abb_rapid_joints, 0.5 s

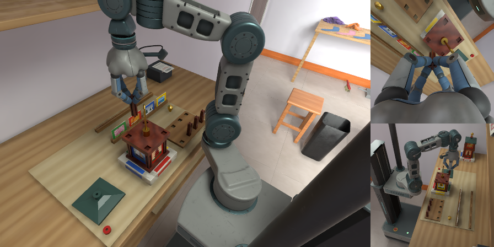R joints 35 -68 -6 92 0 94 -60, 441 65 285, 0 0 -100, -6 100 0, 9, tips 0 -14 156, 15 0 157, 0 14 157, -13 0 158. Torso joints 575. Base. Camera 31 381 655, 40 -61 -68, -80 -60 8
MoveAbsJ [35.1,-68.2,-5.6,91.6,-0.4,94.2,-59.7], vmax, fine, tool0;
g_MoveTo 9.4;
Set_thumb [0.0,-14.2,156.3];
Set_index [14.8,0.0,157.1];
Set_middle [0.0,14.2,157.0];
Set_ring [-13.5,0.0,157.5];
Set_torso [575.0];
Set_base [0.0,0.0,0.0];

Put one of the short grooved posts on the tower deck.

MoveAbsJ [31.4,-72.7,-5.6,98.4,0.1,87.3,-51.9], vmax, fine, tool0;
g_MoveTo 0.0;
Set_thumb [0.0,3.6,146.3];
Set_index [-14.1,0.0,138.2];
Set_middle [0.0,-13.6,138.6];
Set_ring [16.3,0.0,137.3];
